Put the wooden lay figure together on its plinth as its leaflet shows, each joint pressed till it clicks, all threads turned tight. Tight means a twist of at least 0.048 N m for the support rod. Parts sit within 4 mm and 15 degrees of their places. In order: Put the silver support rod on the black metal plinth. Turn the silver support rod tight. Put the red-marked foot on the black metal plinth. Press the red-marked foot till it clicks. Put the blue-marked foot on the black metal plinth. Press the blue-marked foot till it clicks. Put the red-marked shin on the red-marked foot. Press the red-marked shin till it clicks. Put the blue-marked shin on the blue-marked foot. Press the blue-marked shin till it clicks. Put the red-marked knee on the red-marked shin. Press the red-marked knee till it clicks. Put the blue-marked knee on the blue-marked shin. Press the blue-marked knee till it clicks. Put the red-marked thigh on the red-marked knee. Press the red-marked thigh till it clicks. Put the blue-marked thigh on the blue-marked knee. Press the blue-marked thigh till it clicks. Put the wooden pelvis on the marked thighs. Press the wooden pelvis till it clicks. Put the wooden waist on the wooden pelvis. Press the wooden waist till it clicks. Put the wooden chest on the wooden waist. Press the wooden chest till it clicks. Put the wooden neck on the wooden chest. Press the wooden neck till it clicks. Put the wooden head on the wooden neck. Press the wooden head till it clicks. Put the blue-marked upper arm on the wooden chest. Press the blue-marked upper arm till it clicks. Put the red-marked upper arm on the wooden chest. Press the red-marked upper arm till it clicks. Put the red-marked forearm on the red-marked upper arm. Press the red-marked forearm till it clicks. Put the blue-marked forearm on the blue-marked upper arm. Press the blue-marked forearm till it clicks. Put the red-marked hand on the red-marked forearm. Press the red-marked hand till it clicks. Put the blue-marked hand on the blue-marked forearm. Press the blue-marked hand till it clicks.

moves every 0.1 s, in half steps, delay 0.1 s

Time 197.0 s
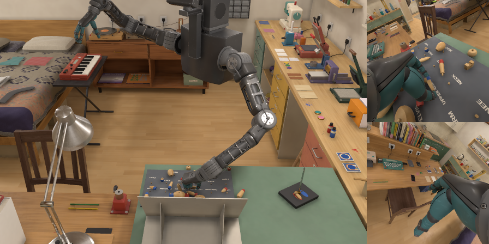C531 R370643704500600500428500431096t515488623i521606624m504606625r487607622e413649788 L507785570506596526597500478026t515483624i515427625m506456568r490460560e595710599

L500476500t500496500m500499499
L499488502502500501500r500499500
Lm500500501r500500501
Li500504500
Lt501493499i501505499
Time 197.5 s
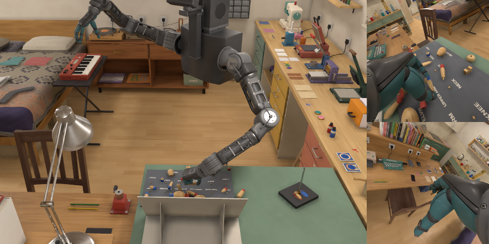C531 R370643704500600500428500431096t515488623i521606624m504606625r487607622e413649788 L507781570505596526597501478027t515484625i515428625m506456567r490459559e596709599

Lt501492499i501506499
Lt501493499m500500499r500499499
Lt500495499i500505499 B501501503
Lm500500501r500500501 B503503514
Li500506499m500500501r500501501 B506506529
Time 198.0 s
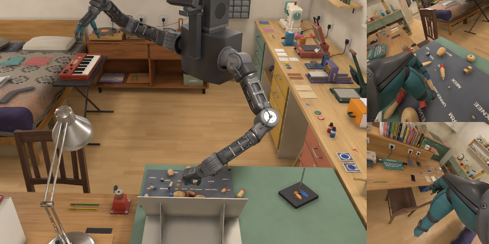C531 R370643703500600500428500431096t515488623i521606624m504606625r487607622e412649786 L508781570505596526598501478026t515483624i515427625m506456566r490458559e597709599

Lt500493499i501507499 B510509545
Lm500500499r500500499 B513512557
Lt500492499i501508499m500500498r500499498 B516514567
B519515574
Lm500499498 B520514577
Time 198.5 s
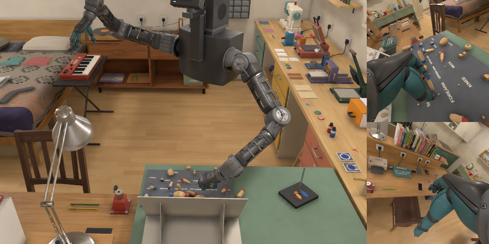C531 R373643665500600500442501419096t515488623i521606624m504606625r487607622e398649751 L533781560500596527600501496026t515483624i515428625m506456566r490458559e618709605

Lr500500499 B520513577
L500500500 B520511573
B519509565
B516506554
B511504541
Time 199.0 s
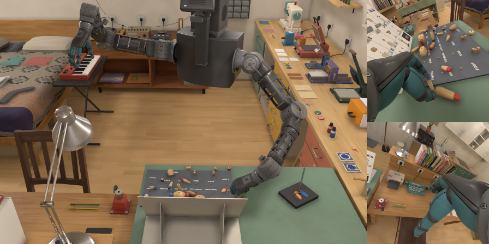C531 R387643615500600501464501407096t515488623i521606624m504606625r487607622e389649706 L567780552493596526598501521026t515483624i515428625m506455565r490458557e637709618

B507503527
hold
hold
hold
hold
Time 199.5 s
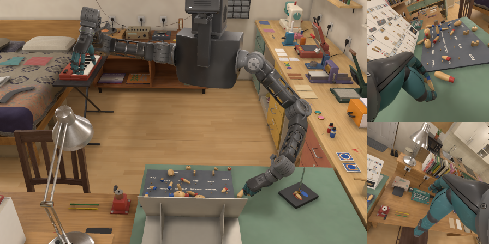C531 R391643603500600501470500405096t515488623i521606624m504606625r487607622e388649698 L576781553492596526596501528026t515483624i515428625m506455565r490458557e640709621

hold
hold
L504496502495502497500
L507492504488504496500
L515486510479510493500
L519484515472514494500
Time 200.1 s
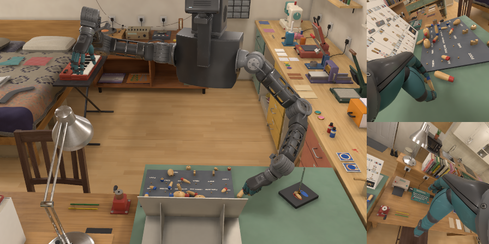C531 R391643603500600500470500405096t515488623i521606624m504606625r487607622e388649698 L577780553494598521597500526026t515483624i515428625m506455565r490458557e643707623

L524486522467518494500
L528490524466520495500
L530496528466520495500
L530500528465520497500
L530506528464520499500
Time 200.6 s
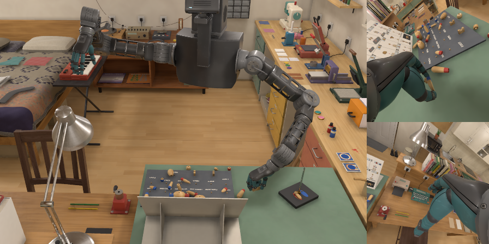C531 R391643603500600500470500405096t515488623i521606624m504606625r487607622e388649698 L584777558500600492600500510026t515483624i515428625m506455565r490458557e655697632

L531508526466520500500
L533510527465520502500
L530512528465522502500
L530516528466520504500
L528518524466520504500
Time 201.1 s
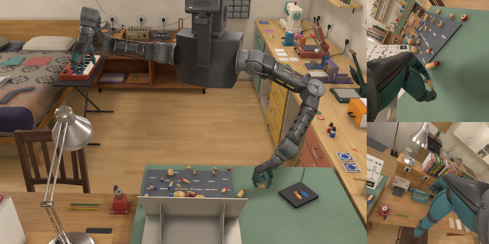C531 R391643603500600500470500405096t515488623i521606624m504606625r487607622e388649698 L592779563496593462600501491026t515483624i515428625m506455565r490458557e661690642

L530524525465520506500
L531526523465520506500
L527530521467520507500
L523530517468520508500t500493500i501507499
L513526509476516507500t500495500i501505500m500501501r500500501
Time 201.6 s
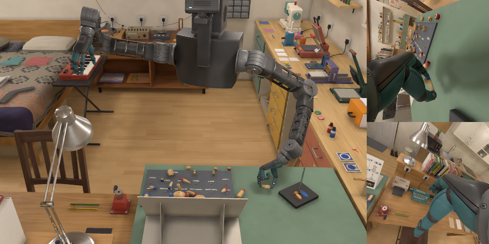C531 R391643603500600500470500405096t515488623i521606624m504606625r487607622e388649698 L598784568482577439597502474026t515483624i515428625m506455565r490458557e655704662

L506520506483510507500m500501502r500500502
L503508499490504501500i501505499
L501504503m500500502
hold
hold
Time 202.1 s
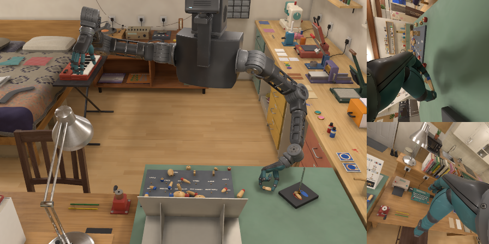C531 R391643603500600500470500405096t515488623i521606624m504606625r487607622e388649698 L600787569475569432595502468026t515483625i515428625m506456567r490458559e651708666

hold
hold
hold
L499500502
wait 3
L498504499
L498508499
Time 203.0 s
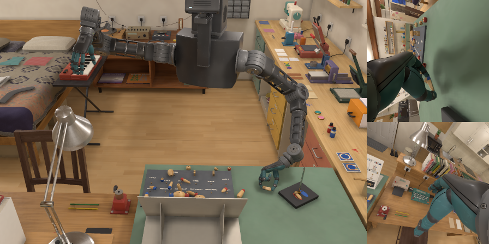C531 R391643603500600500470500405096t515488623i521606624m504606625r487607622e388649698 L600787569476570432595502468026t515483625i515428625m506456568r490458559e651708666

L498512499
L500512500
L500512500
L500512500
L500512500
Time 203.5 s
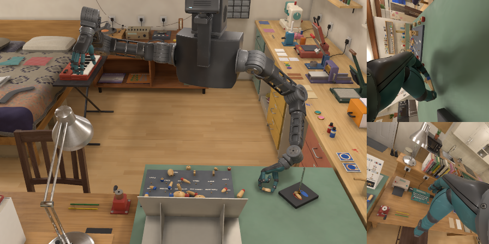C531 R391643603500600500470500405096t515488623i521606624m504606625r487607622e388649698 L599790569476569432595502468026t515483625i515428625m506456568r490458559e650710666

L500512500
hold
L500498500t502495499i500505499r500501501
hold
hold
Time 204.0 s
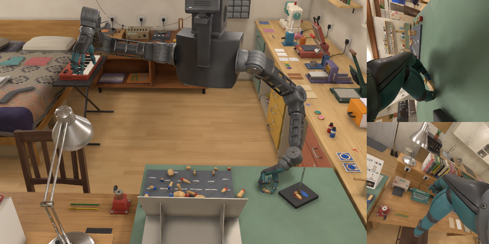C531 R391643603500600500470500405096t515488623i521606624m504606625r487607622e388649698 L599791569476569432595502468024t514481624i515429625m506456568r490458560e649711666

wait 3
Lt501498500i500502500
Lt500499500i500501500
Lt500502500i500498500
Lt500504500i500496500
L500500500499500502500t500507500i500492500m500500501r500500501
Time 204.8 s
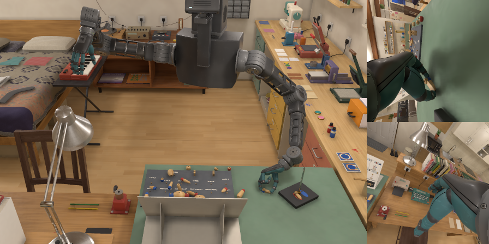C531 R391643603500600500470500405096t515488623i521606624m504606625r487607622e388649698 L599791569476570432595502468025t514482624i515428625m506456568r490459560e649711666

Lt501506500m500500504r500501503
Lt501503500m500500505r500501504
Li500498500m500500505r500501504
L500498500r500500503
L500494500
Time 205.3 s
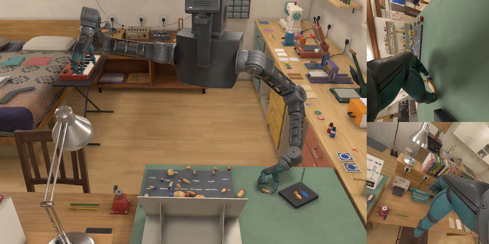C531 R391643603500600500470500405096t515488623i521606624m504606625r487607622e388649698 L599791569475569432595503468034t515487624i515420625m506456573r490460565e649711666

L500488500
L500484500m500500501
L500486500
hold
hold
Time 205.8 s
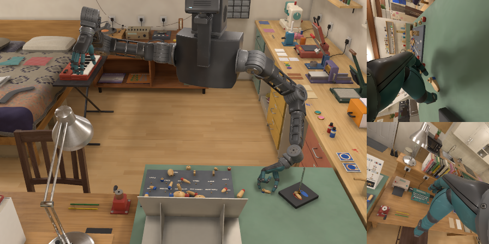C531 R391643603500600500470500405096t515488623i521606624m504606625r487607622e388649698 L599788569475569432595503468034t515487624i515420625m506456574r490460566e650709666

hold
L500498500505500496500t500490500i500509500
L498494499509496491500t500496500i500503500m500500499
L496490495516492484500t501492500i501507500m500500497r500500497
L492488493522488480500t500497500i500504500m500501500r500500501
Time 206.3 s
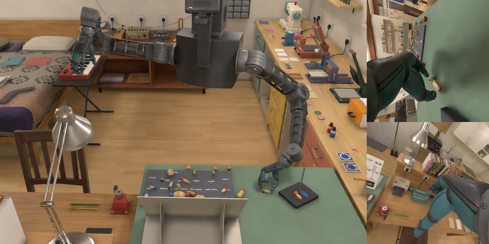C531 R391643604500600500470500405096t515488623i521606624m504606625r487607622e388649698 L599788569481574436596499471026t515482624i515425625m506456573r490460565e654705663

L492486489526484478500m500500501r500500501e548422419
L491486491528482477500t500497500i500504500e542414405
L492486493528478479500t500500501i500499500
L495486497526474482500t500497500i500504500m500500499r500500499
L501488503526472485500i500501500m499500500r500500499
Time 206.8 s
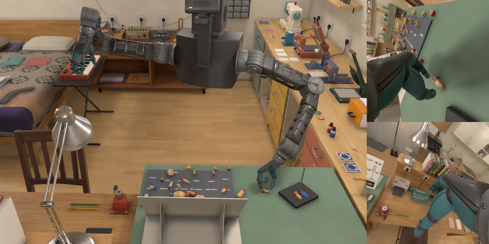C531 R391643603500600500470500405096t515488623i521606624m504606625r487607622e388649698 L598785568506588453598486485020t515478625i515429625m506456574r490460566e662687643

L503488506525470486500t500496499i500504499m500500499
L502490508524466490500t499500500i500499500m500500501r500500501
L503494511522464494500t500496500i500504500m500500499r500500499
L504496509521464495500t500494499i500506499m500500497r500500497
L506496510520462497500i501507499r500500497
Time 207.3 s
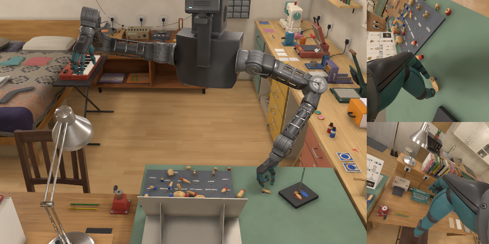C531 R391643603500600500470500405096t515488623i521606624m504606625r487607622e388649698 L600783571524594477597478509013t515473624i515434625m506457573r490460565e662686640

L508496511516462500500t500503500i500497500m500500502r500500502
L509498514512462502500m500500502r500500503
L509498514512460504500i499494501m500500502e499512522
L507498513511460506500m500500501
L509498512508460507500
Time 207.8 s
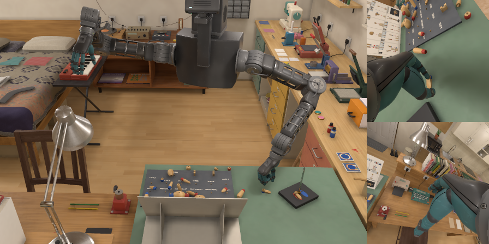C531 R391643603500600500470500405096t515488623i521606624m504606625r487607622e388649698 L602782575526596497589477539017t515476624i515431625m506457573r490460566e662688644

L509498512505460507500
L509500514505460507500
L509500514504460509500
L510500515501462510500
L511500517501462512500
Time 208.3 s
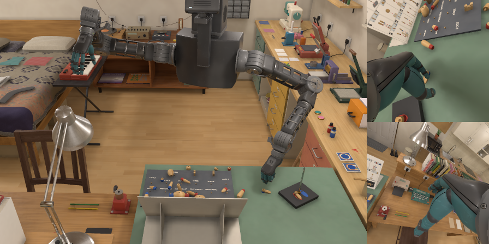C531 R391643603500600500470500405096t515488623i521606624m504606625r487607622e388649698 L604782578518598509572481566017t515476624i515430625m506457574r490460566e662692654

L511502517500462513500
L511502517500462513500
L511502517499462515500
L510502519498462517500
L510506519496464520500
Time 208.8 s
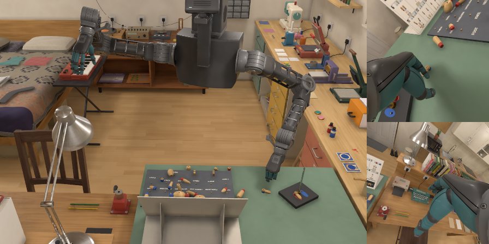C531 R391643603500600500470500405096t515488623i521606624m504606625r487607622e388649698 L606782583501599512548489587017t515476624i515430625m506457574r490460566e657698671

L508508518498468521500
L507510517497470526500
L503512515497474526500
L501512512498480521500
L500506504499488515500
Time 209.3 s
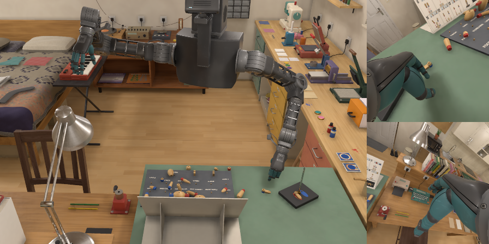C531 R391643604500600500470500405096t515488623i521606624m504606625r487607622e388649698 L606785587478597507526499596017t515476624i515430625m506457574r490460566e652700683

L499504502500494509500
hold
hold
hold
B501500500
B509502501
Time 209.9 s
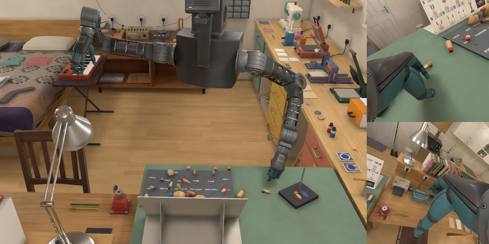C531 R391643603500600500470500405096t515488623i521606624m504606625r487607622e388649698 L606785587474596507524500597017t515476624i515430625m506457574r490460566e652700683

B524507502
B539511504
B547513505
B544512505
B532508503
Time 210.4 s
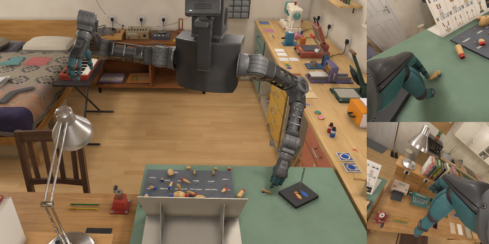C531 R392642583500600500472500404096t515488623i521606624m504606625r487607622e387649678 L607785569474596506523500597017t515476624i515430625m506457574r490460566e652700666

B515504501
hold
hold
hold
hold
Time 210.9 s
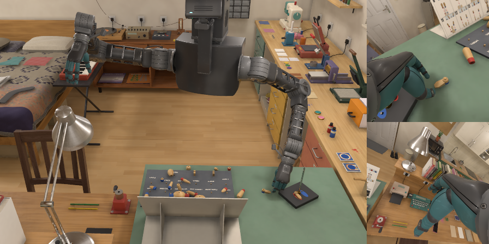C531 R392643579500600500472500404096t515488623i521606624m504606625r487607622e387649673 L607785566474596506523500597017t515476624i515430625m506457574r490460566e652700663

hold
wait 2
L497502501
L493506501
L490508501
L489508503
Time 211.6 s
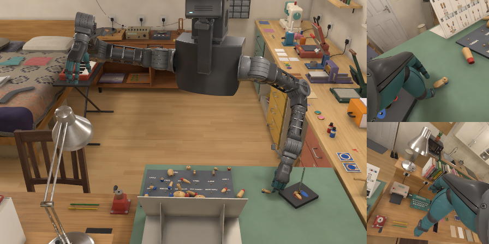C531 R392643579500600500472500404096t515488623i521606624m504606625r487607622e387649673 L606786566474596506523500597017t515476624i515430625m506457574r490460566e651701663

L489508503500498500500
L490508501
L488506501
L490506501499500502500
L489508503
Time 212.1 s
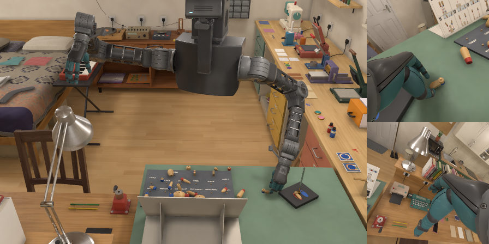C531 R392643579500600500472500404096t515488623i521606624m504606625r487607622e387649673 L603788566474596506522500598017t515476624i515430625m506457574r490460566e649704664

L492508502
L490508501498498499500
L491506500
L490508501
L496508500
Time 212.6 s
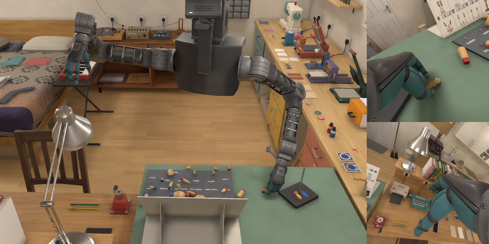C531 R392643579500600500472500404096t515488623i521606624m504606625r487607622e387649673 L601790567474596505521501598017t515476624i515430625m506457574r490460566e646706665

L499510502
hold
hold
L500500500
hold
Lt500500501
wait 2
Lt499500500
L501502503t500493500i500504500
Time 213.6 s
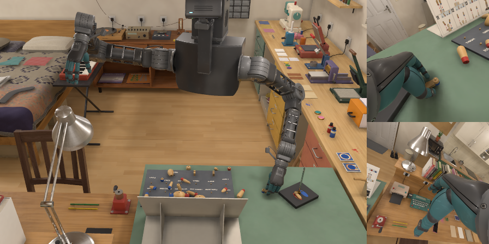C531 R392643579500600500472500404096t515488623i521606624m504606625r487607622e387649673 L600791567474596505521501598017t515476625i515430625m506457574r490460566e646707665

hold
Li500505500
Lt499493499i500505500
Lt499494499i500505500
Lt499494499i500505500
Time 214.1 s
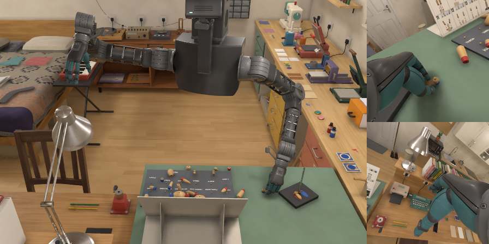C531 R392643579500600500472500404096t515488623i521606624m504606625r487607622e387649673 L601791567474596505521501598006t515468625i515437625m506457574r490460566e646706665

Lt499495500i500505500
Lt500498499i500502499
Lt500494498i501506498m500500498r500500498
Lt500493497i501507497m500500497r500500497
L500498500t500492498i501507498
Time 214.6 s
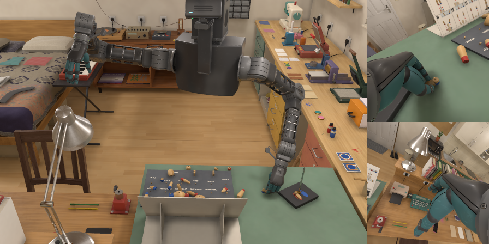C531 R392643579500600500472500404096t515488623i521606624m504606625r487607622e387649673 L601791567474596505521501598004t515467624i515439625m506456573r490460564e646706665

L500494500t500493498m500500497r500500497
L500484500m500500497r500500497
L500472500t501495499i501504499m500500497
L500462500t501496499m500500497r500499498
L501464498
